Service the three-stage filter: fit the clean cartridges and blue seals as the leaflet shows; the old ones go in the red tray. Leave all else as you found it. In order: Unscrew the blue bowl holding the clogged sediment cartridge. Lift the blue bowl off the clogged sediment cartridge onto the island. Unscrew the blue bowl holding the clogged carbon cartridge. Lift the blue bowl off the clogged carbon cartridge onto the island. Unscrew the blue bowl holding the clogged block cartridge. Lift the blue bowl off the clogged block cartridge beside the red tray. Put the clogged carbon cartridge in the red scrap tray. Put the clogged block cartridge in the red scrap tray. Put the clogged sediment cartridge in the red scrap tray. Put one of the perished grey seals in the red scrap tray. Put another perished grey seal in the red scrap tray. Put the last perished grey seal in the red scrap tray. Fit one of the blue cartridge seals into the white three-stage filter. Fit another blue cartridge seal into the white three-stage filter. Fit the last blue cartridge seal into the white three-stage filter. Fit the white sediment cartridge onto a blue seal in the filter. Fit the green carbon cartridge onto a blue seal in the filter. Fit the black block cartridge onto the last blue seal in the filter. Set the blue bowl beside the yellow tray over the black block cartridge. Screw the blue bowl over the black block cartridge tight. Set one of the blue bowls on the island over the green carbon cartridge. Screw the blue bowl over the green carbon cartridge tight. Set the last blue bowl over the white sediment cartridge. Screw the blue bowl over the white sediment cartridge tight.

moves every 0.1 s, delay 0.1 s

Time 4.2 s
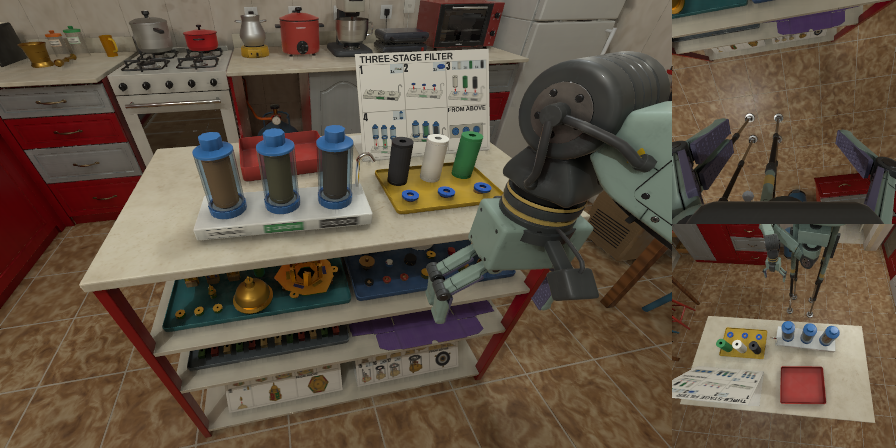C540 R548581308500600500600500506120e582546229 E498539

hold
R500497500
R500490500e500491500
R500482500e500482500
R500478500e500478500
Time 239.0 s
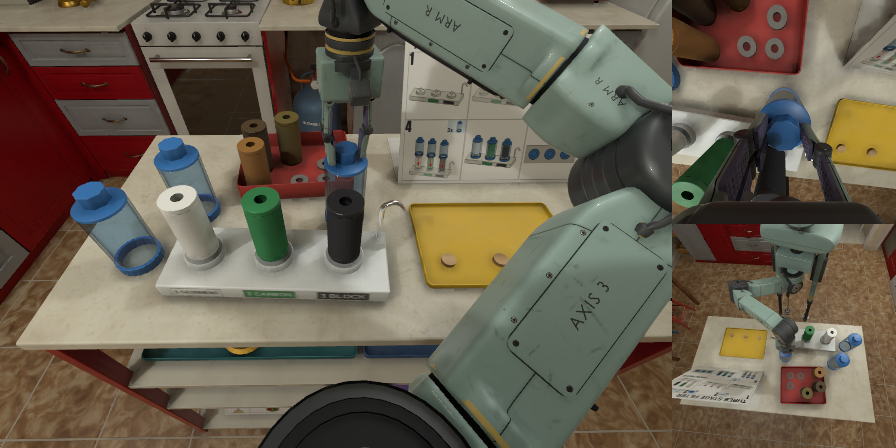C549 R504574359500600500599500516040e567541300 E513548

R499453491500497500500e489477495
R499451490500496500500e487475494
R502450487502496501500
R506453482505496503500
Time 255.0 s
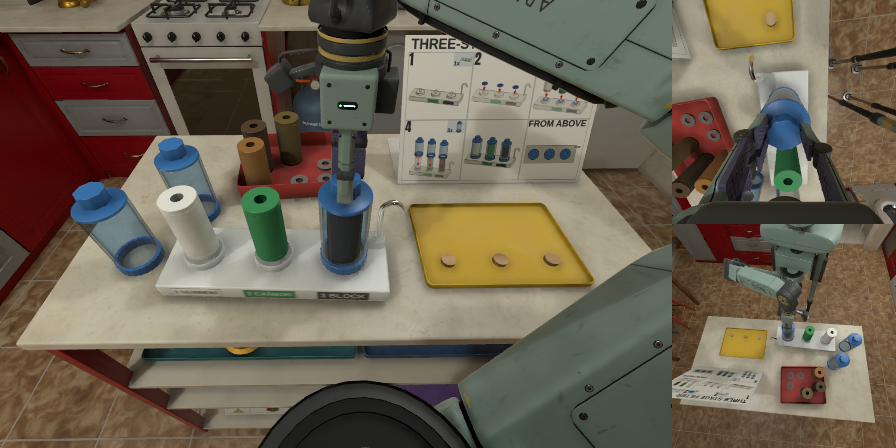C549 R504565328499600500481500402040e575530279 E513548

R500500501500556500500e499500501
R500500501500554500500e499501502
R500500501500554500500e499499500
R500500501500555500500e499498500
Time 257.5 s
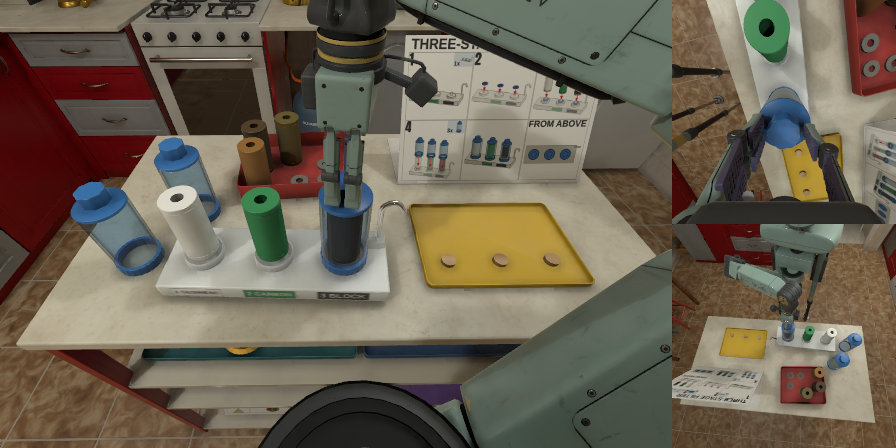C549 R504565328500600500518500598050e574528277 E513548

R499500500500483500500
R500500500500462500500e506524521
R500500500500451500500
R500500501500449500500
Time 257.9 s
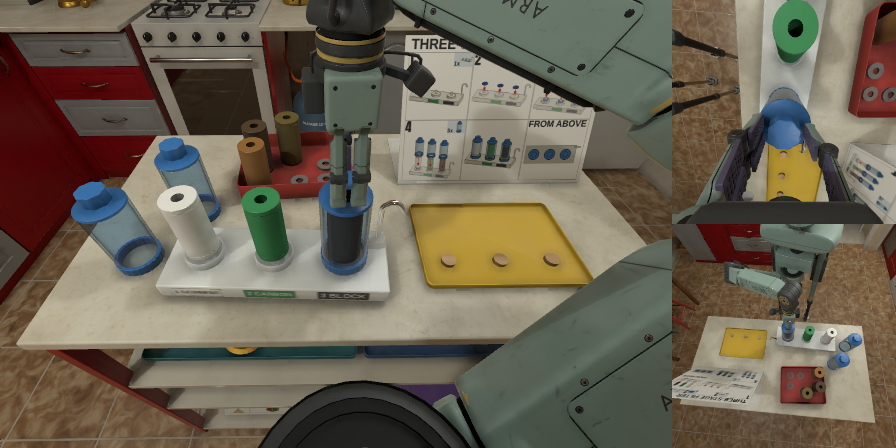C549 R504565328500600500491500600050e576533281 E513548

R500500500500448500500e501517515
R500501500500448500500e500504503
R500500500500449500500e500498498
R500500500500448500500e500500501
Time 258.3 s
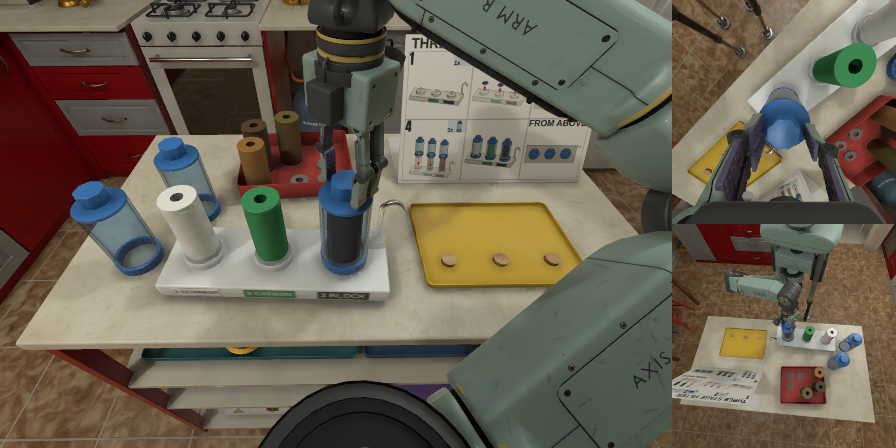C549 R504565328500600500419500558050e576540288 E513548

R500500500500448500500e500499499
R500500500501449500500e500500500
R500500500501448500500e500500500
R500500500500449500500e500500500
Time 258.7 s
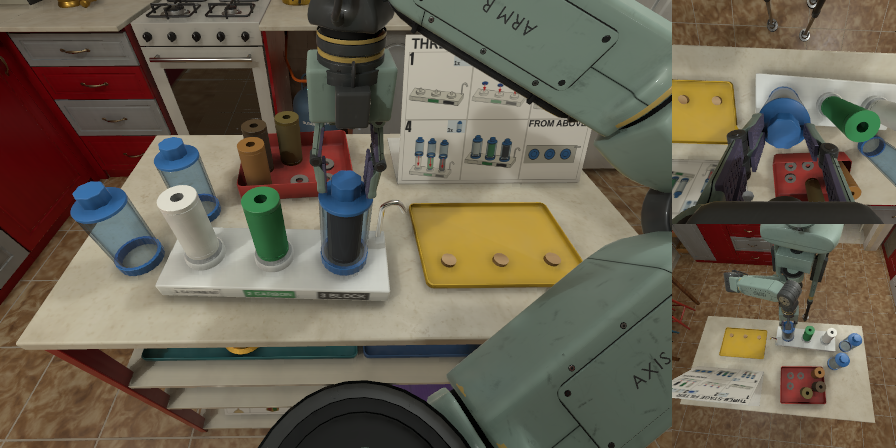C549 R504565328500600500401500485050e576540288 E513548

R500500500500449500500e499497497
R500500500500448500500e500499499
R500500499500448500500e500502502
R500500500500448500500e500502503
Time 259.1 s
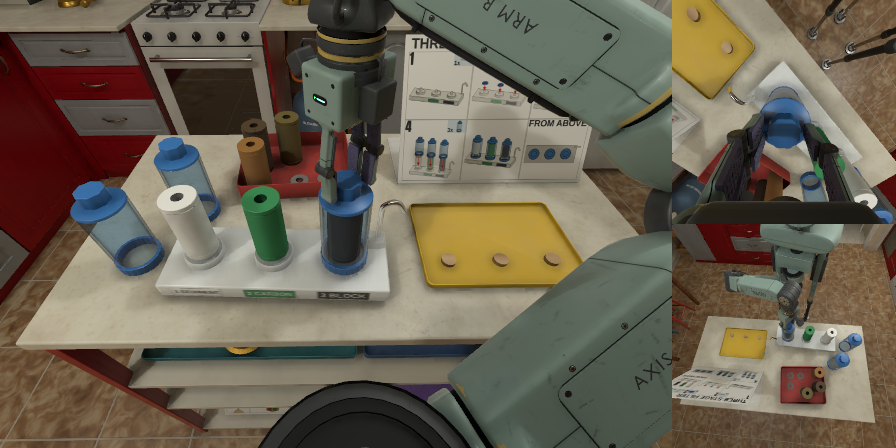C549 R503565328500600500432500427050e576540287 E513548

R500500500500449500500e500501501
R500500500500448500500e500497497
R500500500500447500500e500498498
R500500500500448500500e500502502
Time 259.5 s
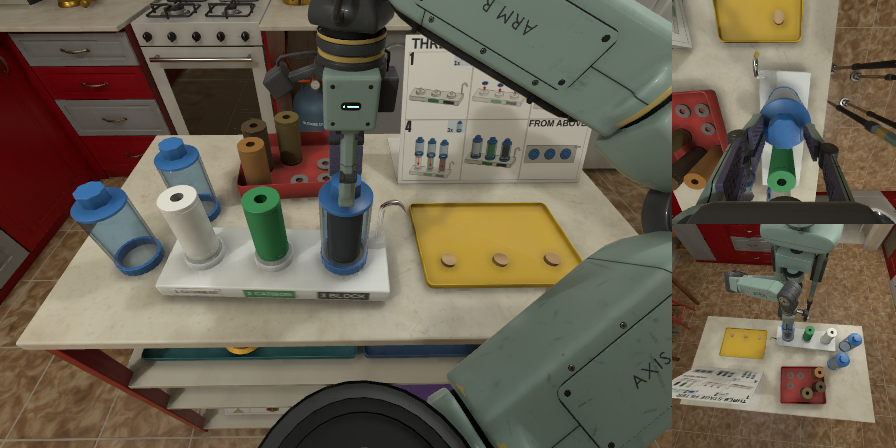C549 R503565328500600500511500401050e576540288 E513548

R500500500500448500500e500501501
R500500500501449500500e500498498
R500500500501448500500e500497498
R500500500500449500500e500502502
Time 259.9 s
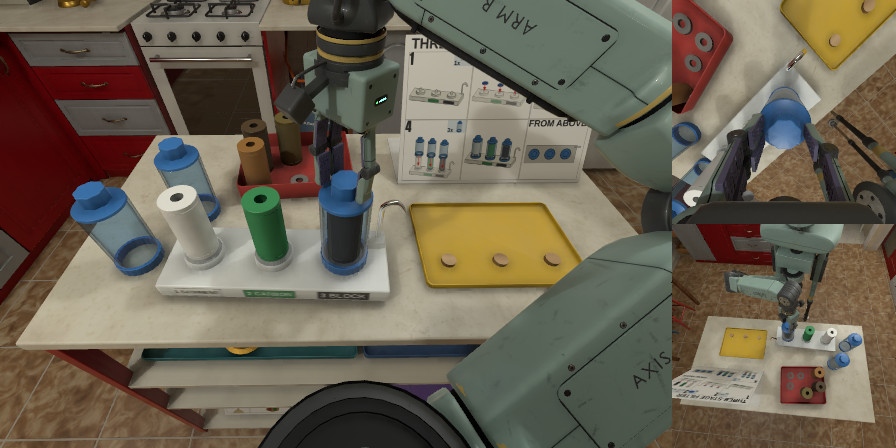C549 R503565328500600500577500436050e576540288 E513548

R500500500500465500500e499502502
R500500500500485500500
hold
hold
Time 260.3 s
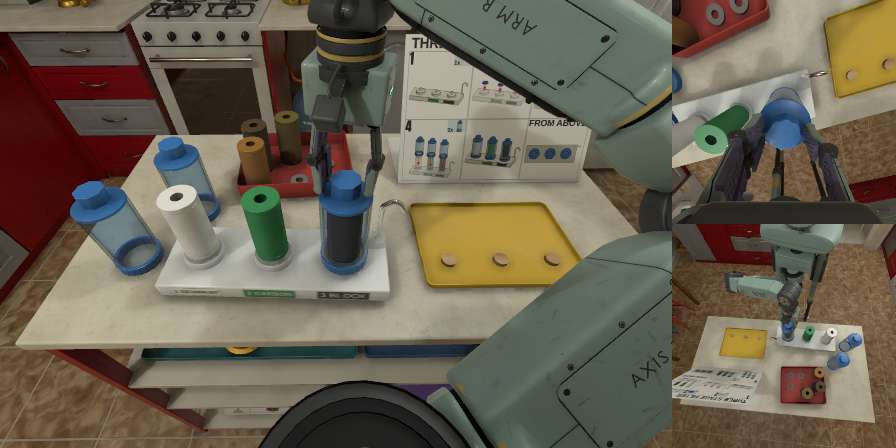C549 R504565328500600500596500473050e576540288 E513548

R500500500500501500480
hold
R500500500500500500500
hold
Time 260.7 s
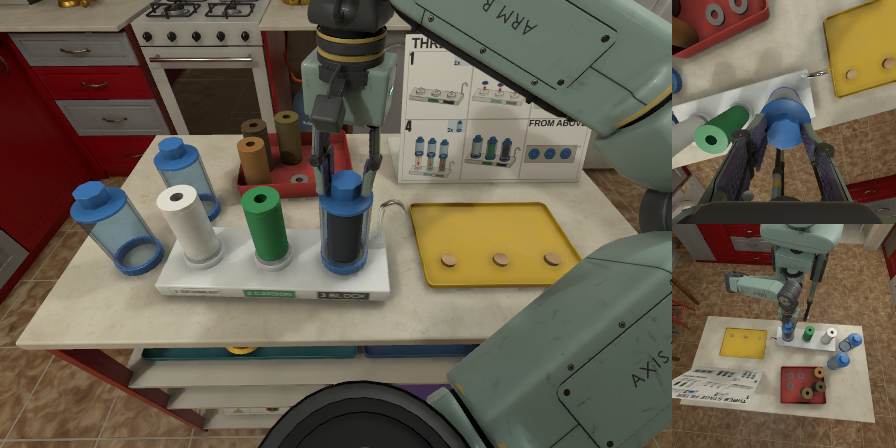C549 R504565328500600500596500472041e576540288 E513548

hold
hold
hold
hold
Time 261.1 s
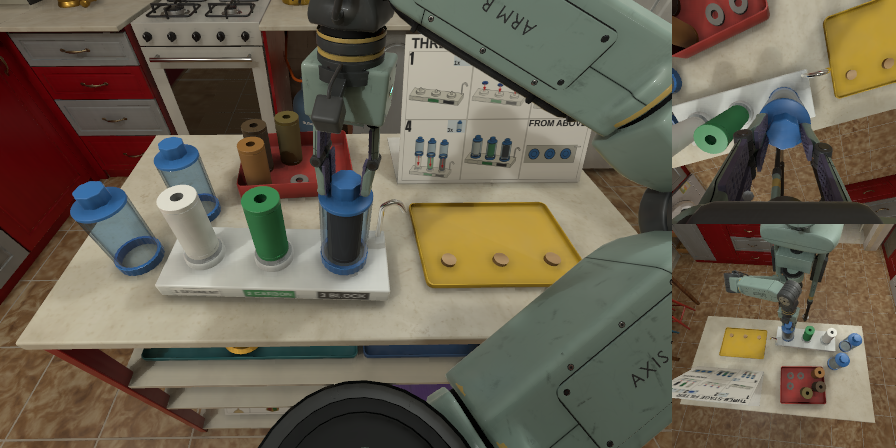C549 R504565328500600500596500472040e576540288 E513548

R500500501500501500500
R500500501500511500500
R499500500500525500500
R499501500500539500500e497475478
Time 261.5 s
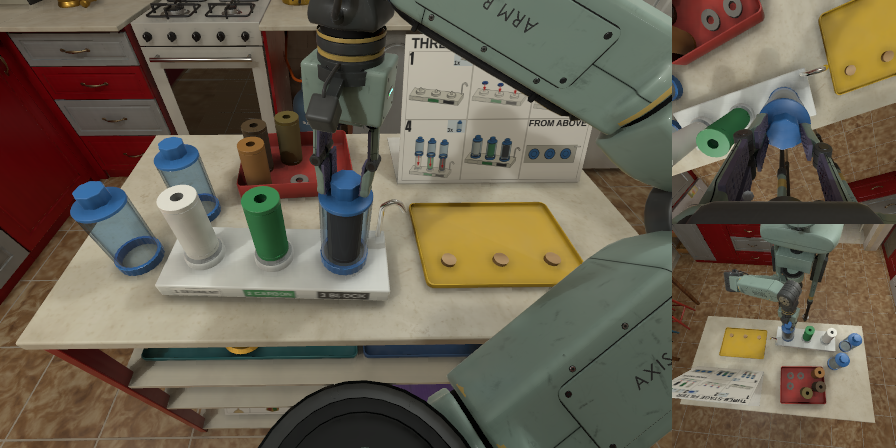C549 R504565328500600500592500462040e576539287 E513548

R500501501500550500500e496474477
R500501501500554500500e498487489
R500501501500554500500e499495496
R500501500500555500500e499498498
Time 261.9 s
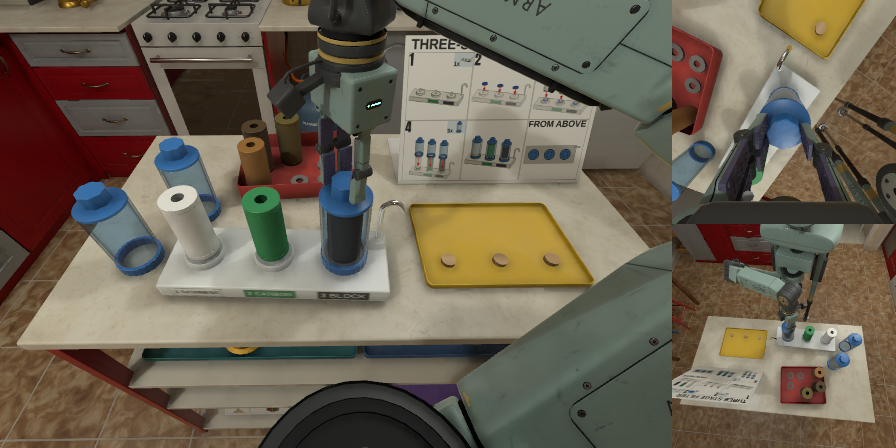C549 R504565328500600500543500410040e575531280 E513548

R500501500500555500500e500501501
R500501501500556500500e500502502
R500501501500556500500e500501501
R500501500500555500500e500502502
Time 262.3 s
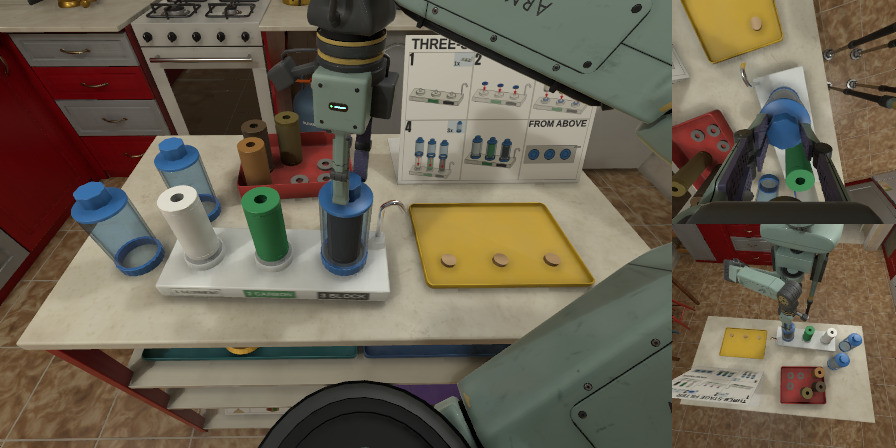C549 R504565328500600500464500407040e575531280 E513548

R500501500500556500500e500499499
R500501500500556500500e500499499
R500501500500556500500e501502501
R500501500500555500500e500500500
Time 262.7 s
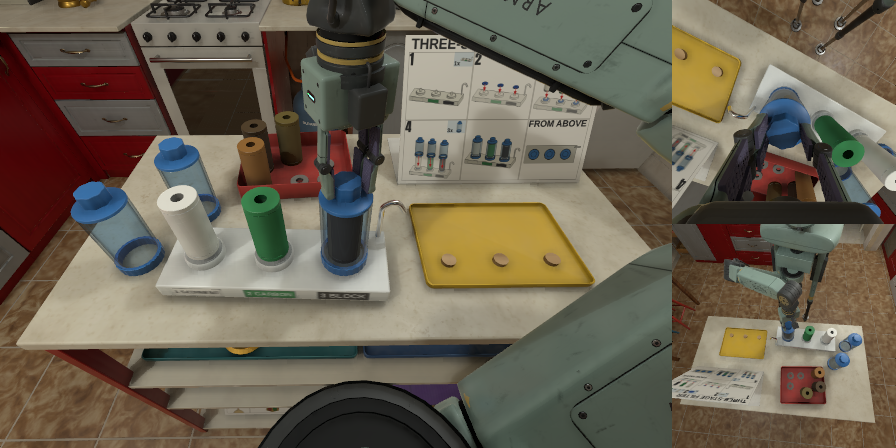C549 R504565328500600500407500463040e575531279 E513548

R500501500500556500500e500499499
R500501500500556501500e500501501
R500501500500555501500e501503502
R500501500500555501500e500501500
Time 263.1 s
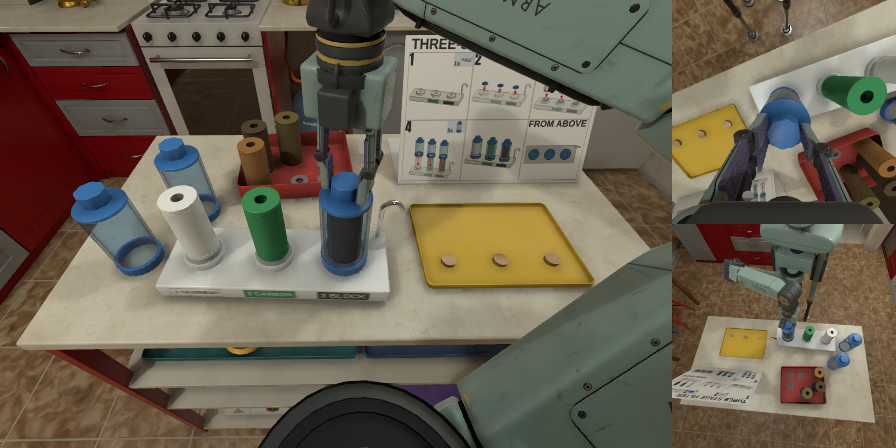C549 R504566328500600500410500543040e575531279 E513548

R500501500500556501500e500502501
R500501500500555501500e500500499
R500501500500554500500e499495495
R500501500500548500500
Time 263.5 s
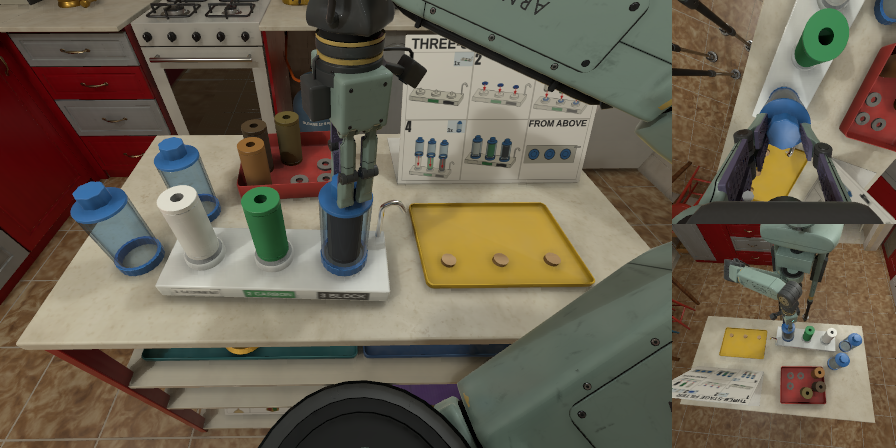C549 R504566328501600500470500595040e575531279 E513548

R500501500500539500500e496487488
R500501500500524500500e499495495
R500500500500509500500
hold
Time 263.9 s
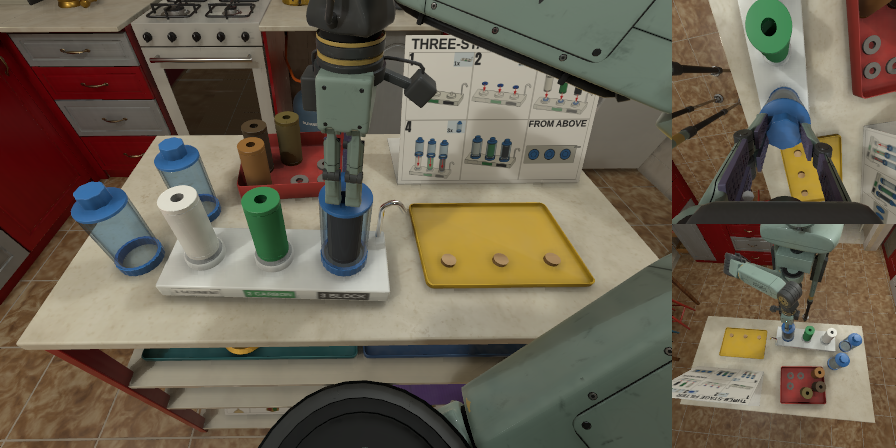C549 R504566328500600500517500598040e574526276 E513548

hold
R499500500500500500510
hold
hold
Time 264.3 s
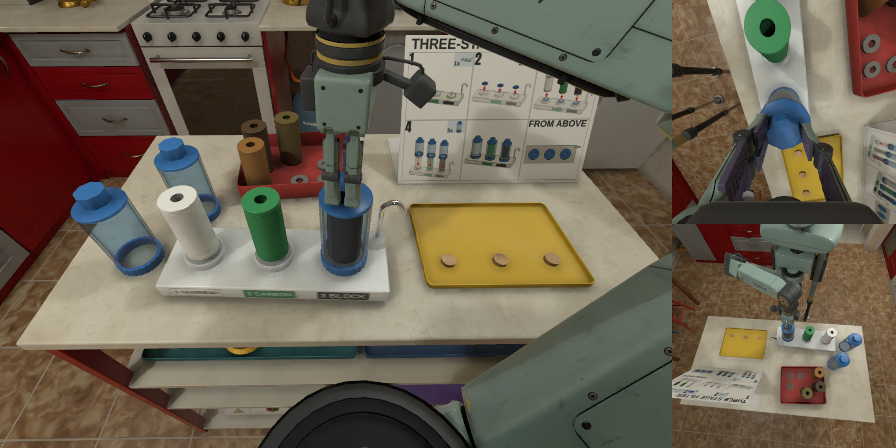C549 R503566328500600500518500598044e574526276 E513548

hold
R501500500
hold
R501500500500492500500
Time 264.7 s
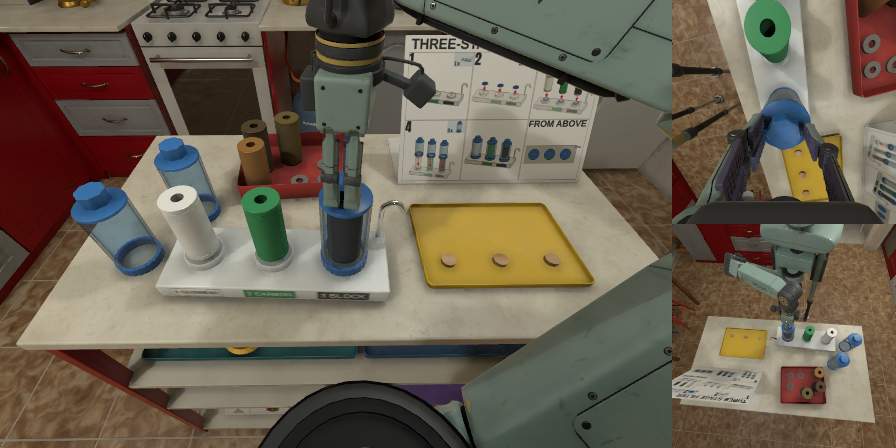C549 R503566328500600500518500598050e574526276 E513548

R500500500500473500500
R500500500500456500500e508529524
R500501501500448500500
R500501501500448500500
